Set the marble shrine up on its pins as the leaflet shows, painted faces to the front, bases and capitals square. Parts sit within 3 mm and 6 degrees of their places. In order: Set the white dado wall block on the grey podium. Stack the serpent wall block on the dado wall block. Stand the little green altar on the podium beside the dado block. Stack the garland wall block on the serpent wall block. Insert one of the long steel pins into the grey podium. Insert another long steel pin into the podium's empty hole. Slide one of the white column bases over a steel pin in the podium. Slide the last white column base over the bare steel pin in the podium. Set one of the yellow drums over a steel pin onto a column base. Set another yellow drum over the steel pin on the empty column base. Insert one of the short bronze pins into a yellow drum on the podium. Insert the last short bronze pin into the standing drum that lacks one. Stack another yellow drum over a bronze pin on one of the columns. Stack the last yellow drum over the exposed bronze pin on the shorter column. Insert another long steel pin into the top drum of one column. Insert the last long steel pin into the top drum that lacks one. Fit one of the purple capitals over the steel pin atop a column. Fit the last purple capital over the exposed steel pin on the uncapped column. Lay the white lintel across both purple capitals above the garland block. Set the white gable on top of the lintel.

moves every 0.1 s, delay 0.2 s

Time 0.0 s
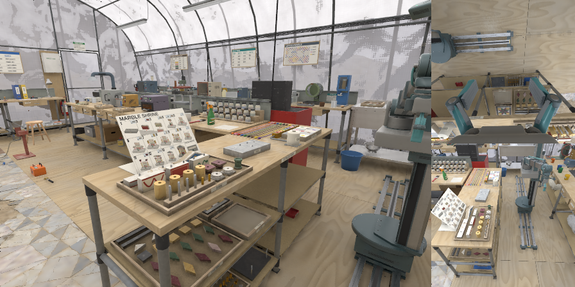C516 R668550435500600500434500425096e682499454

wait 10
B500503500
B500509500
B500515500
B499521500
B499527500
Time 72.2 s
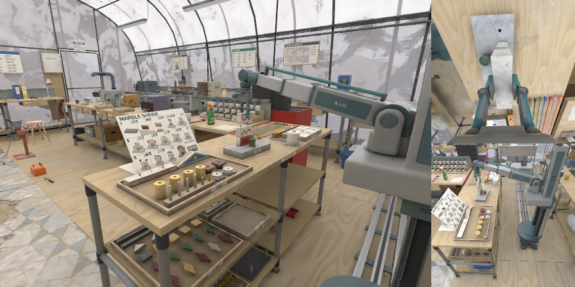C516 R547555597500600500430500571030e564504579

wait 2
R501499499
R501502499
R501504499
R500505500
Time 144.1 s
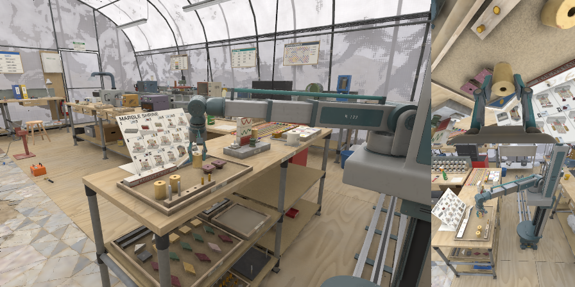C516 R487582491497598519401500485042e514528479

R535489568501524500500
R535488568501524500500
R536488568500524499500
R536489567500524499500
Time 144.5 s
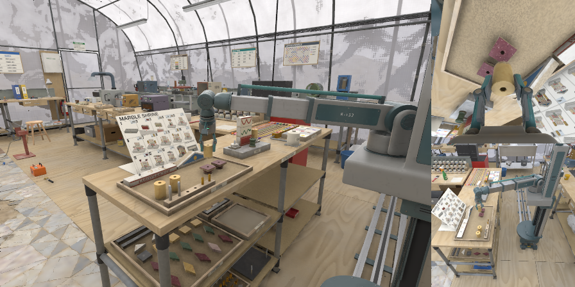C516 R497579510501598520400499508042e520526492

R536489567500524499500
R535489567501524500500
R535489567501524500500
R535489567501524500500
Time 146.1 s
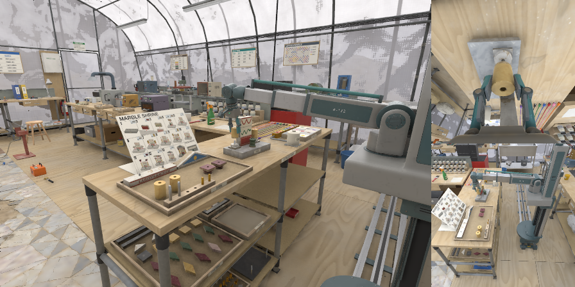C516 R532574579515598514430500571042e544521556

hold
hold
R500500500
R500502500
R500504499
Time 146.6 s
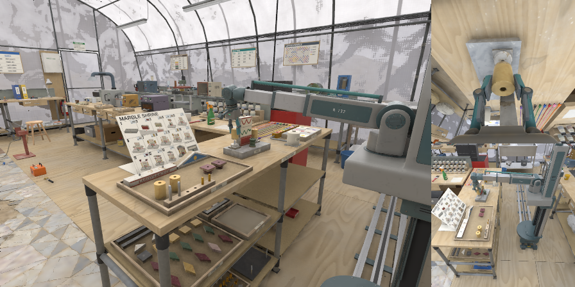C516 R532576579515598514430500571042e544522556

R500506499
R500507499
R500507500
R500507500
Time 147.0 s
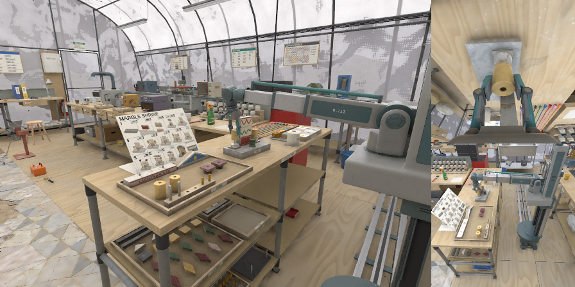C516 R532577579515598514430500571042e544523556

R500507500
R500507500
R500507500
R500507500
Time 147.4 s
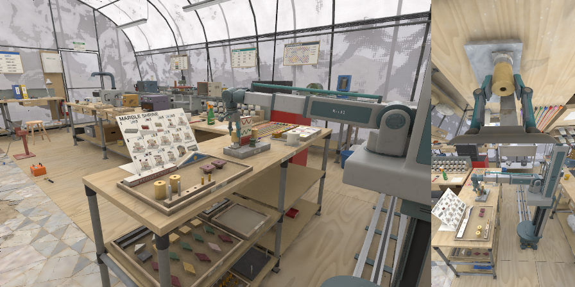C516 R532580579515598514430500571042e544526556

R500507500
R500507500
R500506500
R500505500500500500510
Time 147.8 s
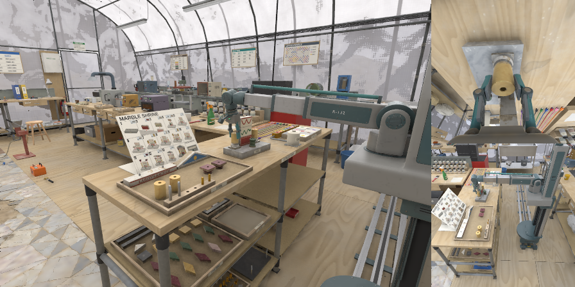C516 R532582579515598514430500571042e544528556

hold
hold
hold
hold
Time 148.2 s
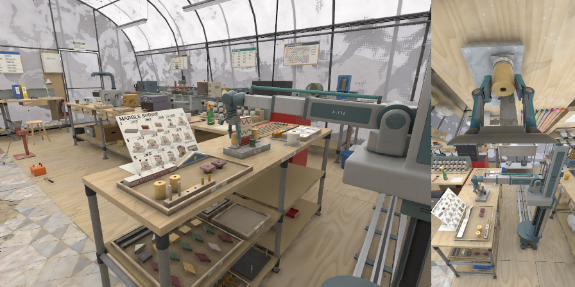C516 R532583579515598514430500571050e544529556

hold
R500492500
R500484500
R500474499
R499469496
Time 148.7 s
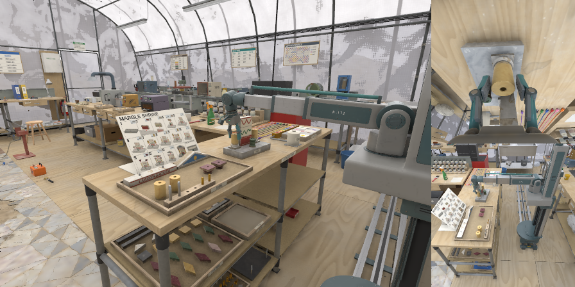C516 R532583579515598514430500571052e544529556

R496469485
R491473472499500501500
R486481456
R482488443498499502472
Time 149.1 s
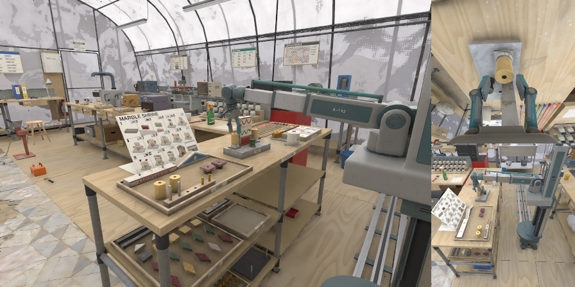C516 R531573577515598514430500571052e543521555

R480495436497498502500
R479500432497498503500
R479503431496498503500
R478506431496498503500
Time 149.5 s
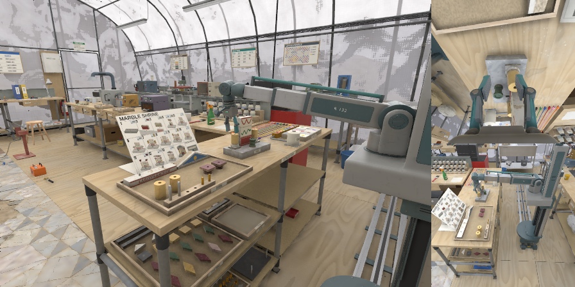C516 R526570559512598512429500570045e541517542

R478507431496498503500
R478507431497498503500
R479507431497498503500
R479507431496498503500
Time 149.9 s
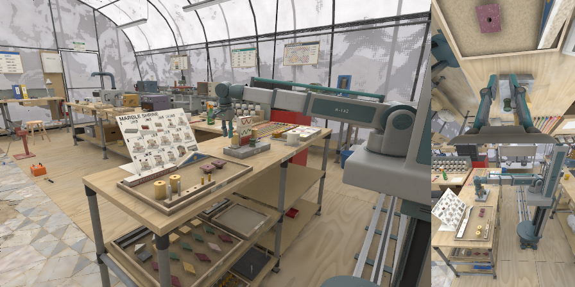C516 R519571537509599509427500569024e537518525

R479508431496498503500
R478508431496498503500
R478508431496498503500
R478508431496498503500
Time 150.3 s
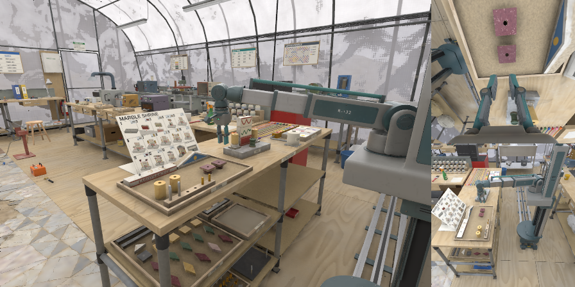C516 R511574512505600506426500567024e532520503

R479508431496498503500
R479508431497498503500
R479509432497499503500
R480511436498499503500
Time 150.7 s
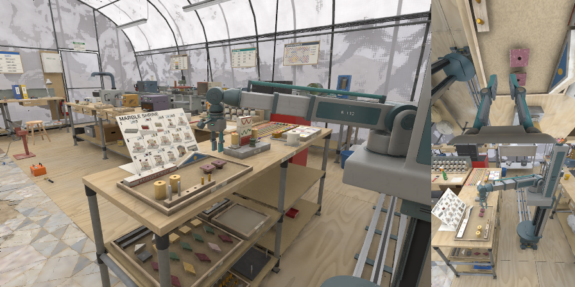C516 R506576493503600502424501565024e529522490

R483513445
R487514457
R491515472
R495515485499500500500
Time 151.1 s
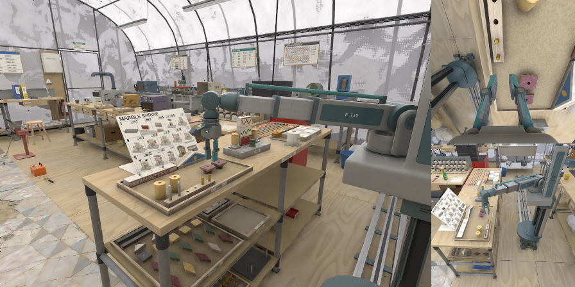C516 R499580472500600501424499564024e524525471

R498513494
R499511498
hold
R500504500
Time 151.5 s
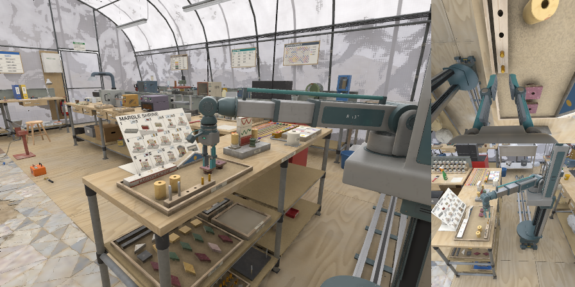C516 R498584468500600500424500565024e523528468

hold
hold
hold
R500506500
R500512500
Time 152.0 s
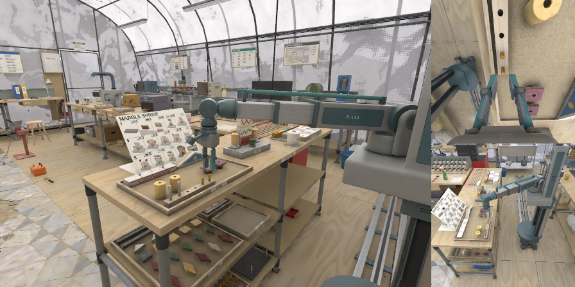C516 R498586468500600500424500565024e523530468

R500521500
R500526500
R500525500
R501520500
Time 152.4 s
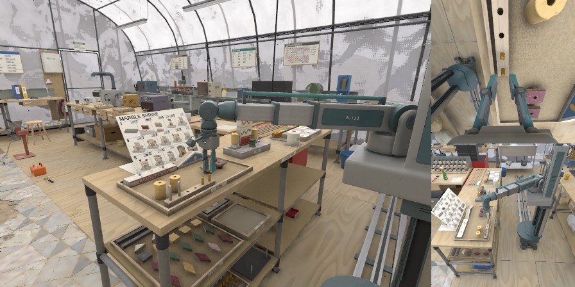C516 R498589468500600500424500565024e523533468

R500512500
hold
hold
R500501500500500500476
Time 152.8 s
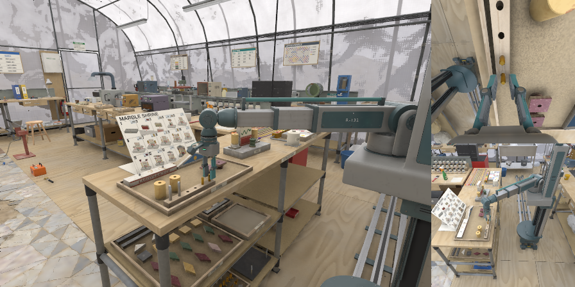C516 R498595468500600500424500565024e523538468

hold
hold
hold
hold
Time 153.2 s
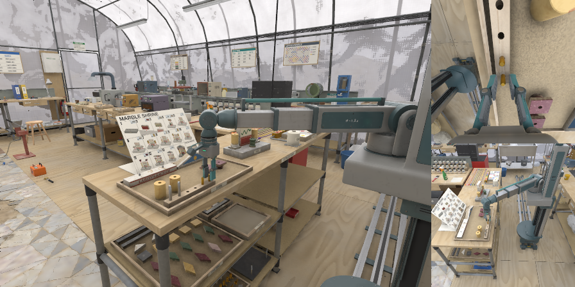C516 R498596468500600500424500565023e523539468

hold
hold
hold
R500493500
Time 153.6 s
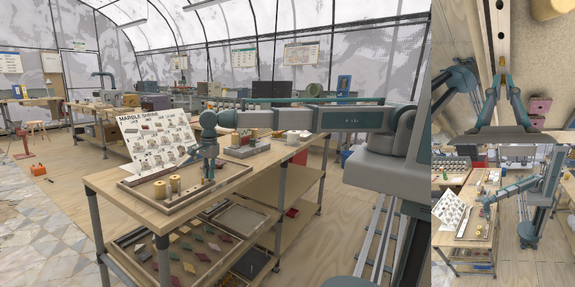C516 R498596468500600500424500565009e523539468

R500487500
R500480501
R501477503
R504477512
R508478524
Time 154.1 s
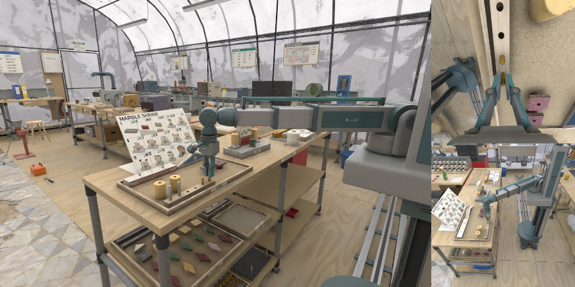C516 R498593468500600500424500564009e523536468

R513480541
R517479554500501500500
R520480563
R522481567500502500500
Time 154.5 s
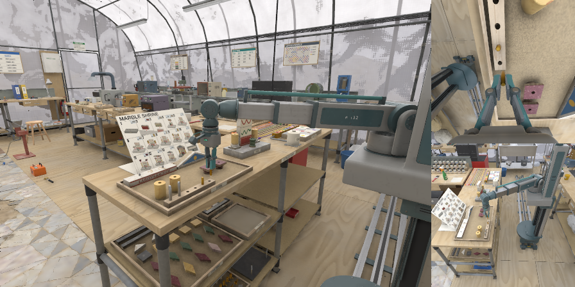C516 R500586474500600500424500565009e525530473

R522481569
R522482569501502500500
R522482570501502500500
R522483570501502500500
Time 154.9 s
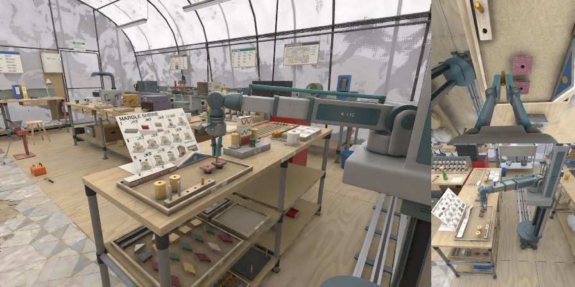C516 R506580495500600499425500566009e531525491

R522482570500502500500
R522482570500502499500
R522483569500502499500
R522483569501503500500
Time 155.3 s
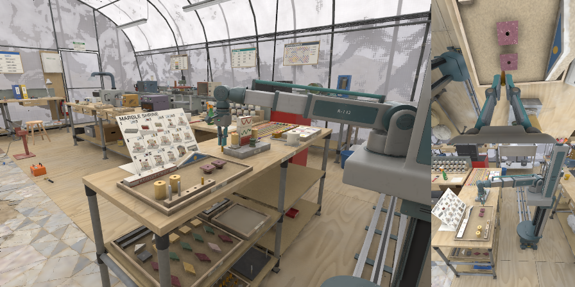C516 R513574517499600500426500567009e537520510

R522482569
R523482570501502500500
R522483570501502500500
R522484570
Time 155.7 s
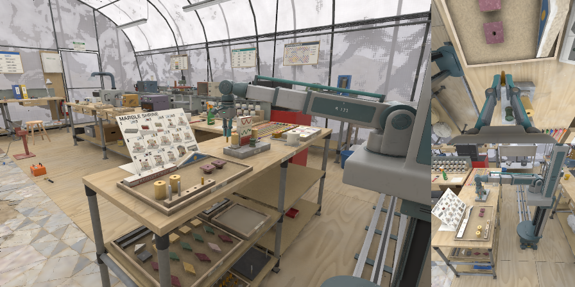C516 R520568539500600499428500569009e542515529

R522485569500502500500
R521488566
R518493557
R514499545
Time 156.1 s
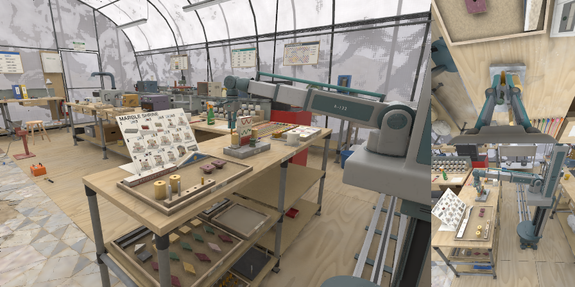C516 R526563562499600500429500571009e547511548

R509506528501500499500
R505511514
R502513505
R501511502
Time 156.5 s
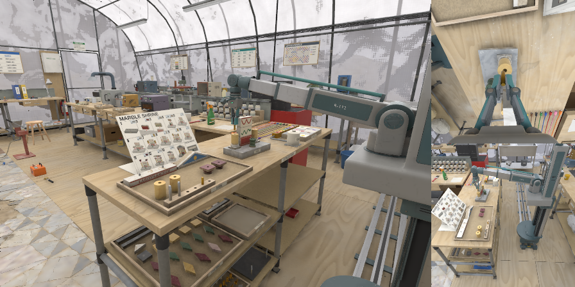C516 R531562577500600499430500571009e551510562

R500507501
hold
R500502500
hold
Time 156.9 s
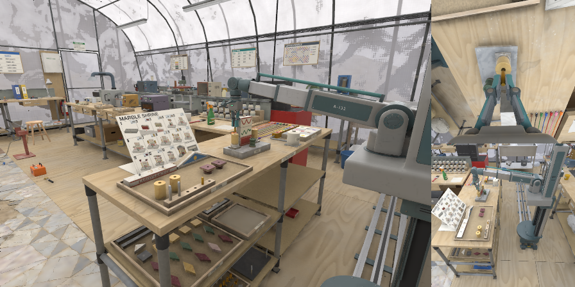C516 R532566579500600500430500571009e551513563

hold
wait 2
R500502500
R500504500
R500506499
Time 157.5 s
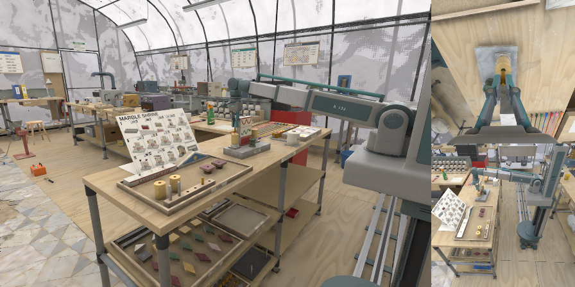C516 R532566579500600500430500571009e551513563

R500507499
R500508499
R500508500
R500508500
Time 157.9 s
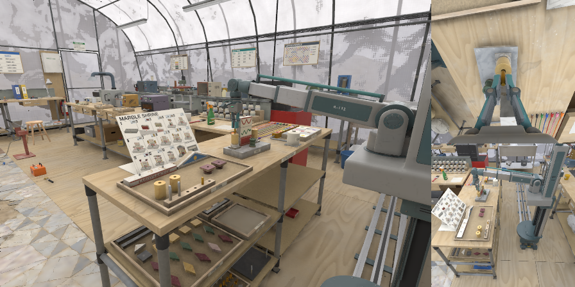C516 R532568579500600500430500571009e551514563

R500508500
R500507500
R500507500
R500508500
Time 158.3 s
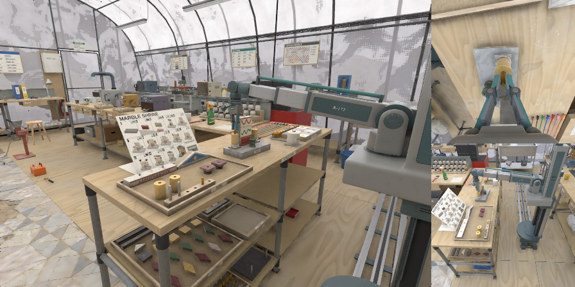C516 R532571579500600500430500571009e551517563

R500508500
R500508500
R500507500
R500505500
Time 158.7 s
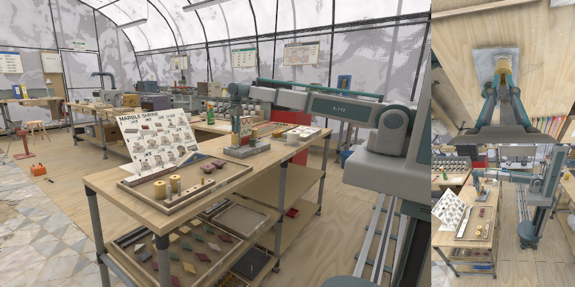C516 R532573579500600500430500571009e551519563

R500504500500500500513
hold
hold
R500500500
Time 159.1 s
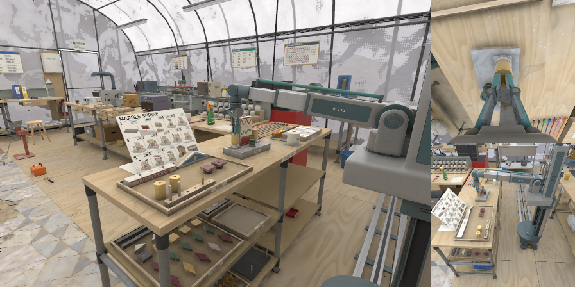C516 R532575579500600500430500571013e551521563

hold
hold
R500491500
R500482499
R499471496
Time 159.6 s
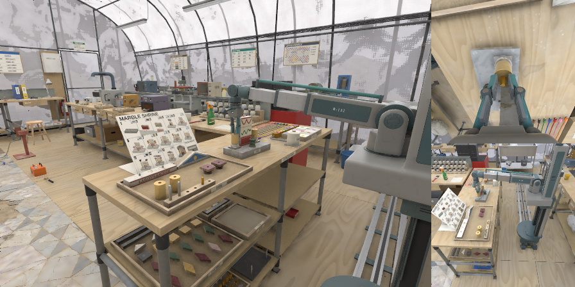C516 R532575579500600500430500571022e551521563

R497466490500498500500
R492471477500495500500
R487480462500490500503
R482492450500484500500
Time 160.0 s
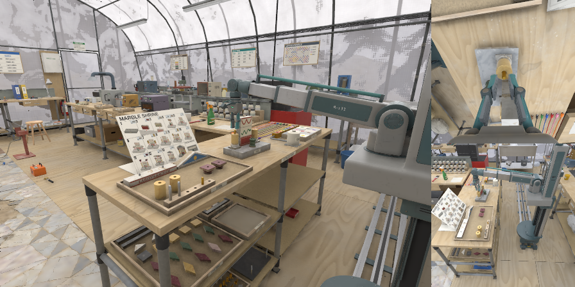C516 R531566577500600500429500570022e551514562

R480500444500479500500
R480505443500476500500
R480508443500474500500
R481509444499474500500
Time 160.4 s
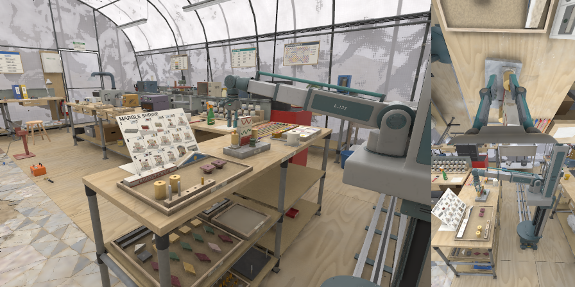C516 R526563562500600501418500557025e547511550

R481509444499473500500
R481508444499474500500
R480508444500474500500
R480508444500474500500
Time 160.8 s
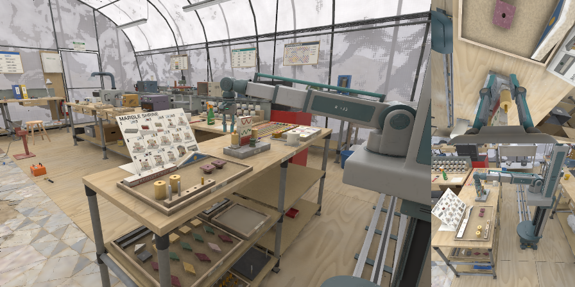C516 R520566544500600500405500531025e542513535

R480509444500473500500
R481509444499473500500
R481509444499473500500
R481509444499474500500
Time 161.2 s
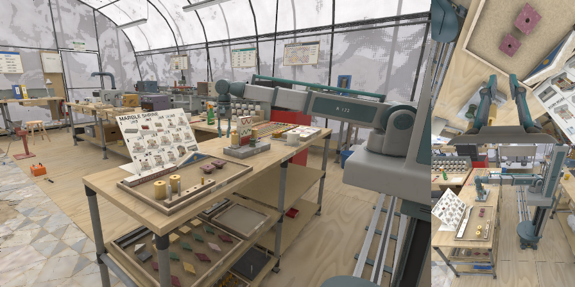C516 R514569526500600501400500503025e537515519

R480508444500474500500
R480508444500474501500
R480508443500474501500
R481508443499473500500
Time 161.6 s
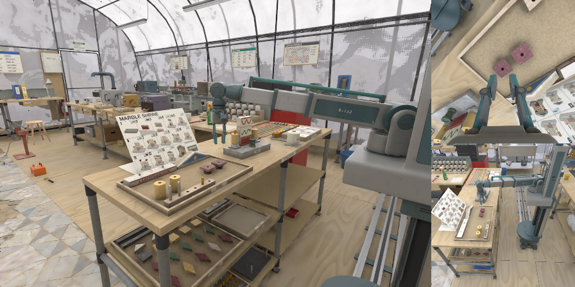C516 R507572506500600501405500470025e531518500

R481508443499473500500
R480509444499473500500
R480509443500474500500
R479510439500476500500
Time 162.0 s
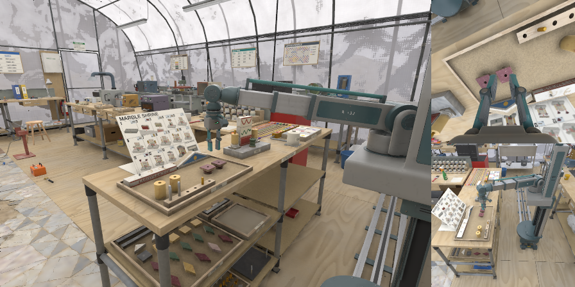C516 R502574490500600500415500447025e527520488

R478511437500479500500
R480513442499486500500
R483516452499492500500
R489518469
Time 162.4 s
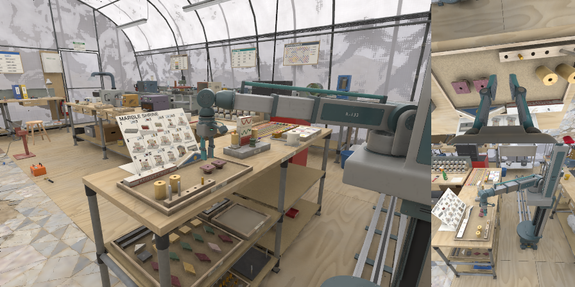C516 R495577471500600501432501427025e521522472

R494519483
R498516493
R499513497
R500508499
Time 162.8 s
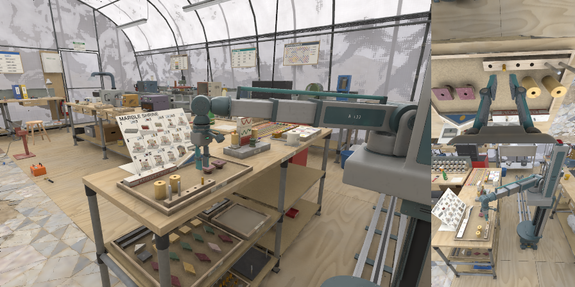C516 R492583461500600500435500424025e517527462

hold
hold
hold
hold
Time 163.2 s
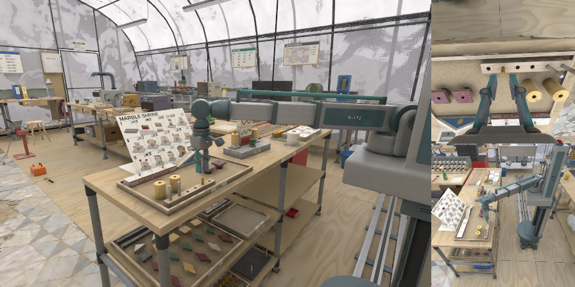C516 R492585460500600500435500424025e516530461

R500506500
R500512500
R500521500
R500526500
R500526500
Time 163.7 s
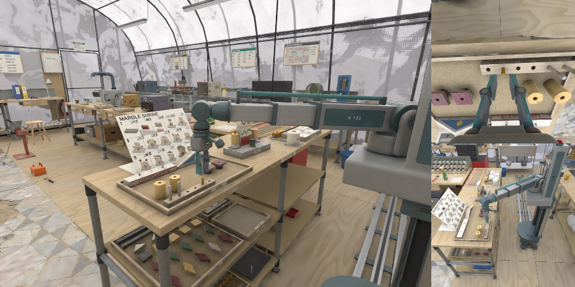C516 R492588461500600500435500424025e517532461

R500521500
R500512500
hold
hold
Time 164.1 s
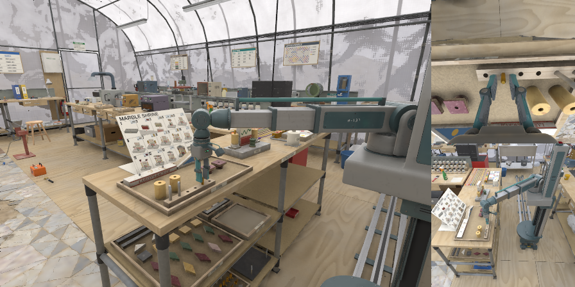C516 R492595461500600500435500424025e517538461

R500501500500499500475
hold
hold
hold
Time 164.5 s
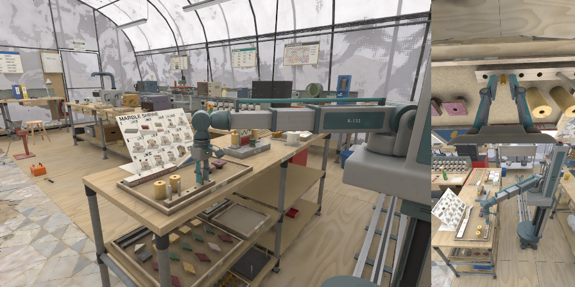C516 R492596461500600500436500423025e517539461

hold
hold
hold
hold
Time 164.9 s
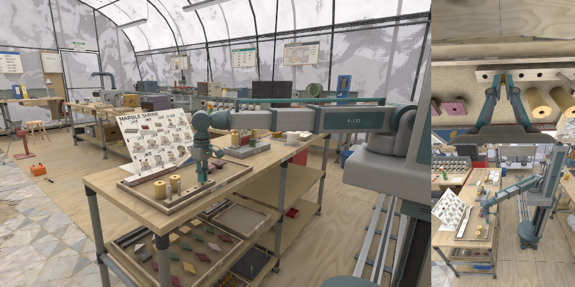C516 R492596461500600500436500423009e517539461

R500493500
R500486500
R501480501
R502477503
R508478511
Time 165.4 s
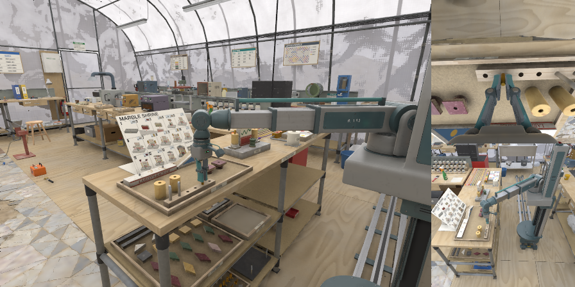C516 R492594461500600500436500423009e517538461

R516479522500499500500
R526482537500496500500
R534483549500493500500
R539485557500489500500
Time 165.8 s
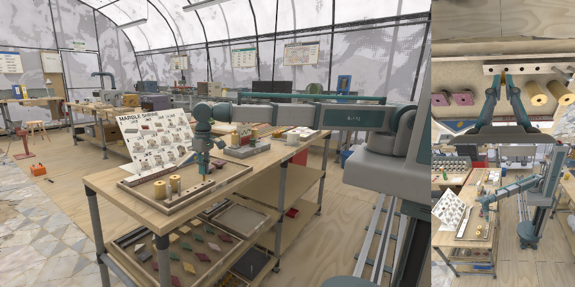C516 R494588463500600500436500423009e519532464

R542486560501485500500
R543487561501482500500
R543487562501480500500
R543488562500479500500
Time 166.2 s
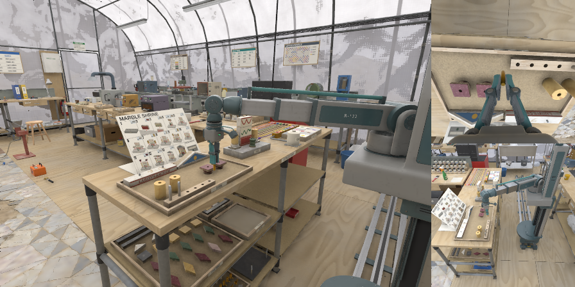C516 R506582482500600500447499415009e533527482

R543488562500478500500
R543488562501478500500
R543488561501479500500
R543488561501479499500
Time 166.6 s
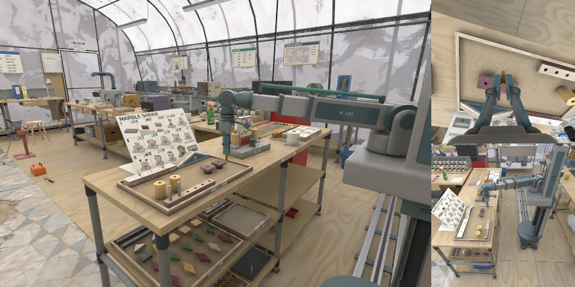C516 R518579500500600499465499406009e543524495

R543488561501479499500
R543488562501478499500
R543488562501478500500
R543488562500478500500
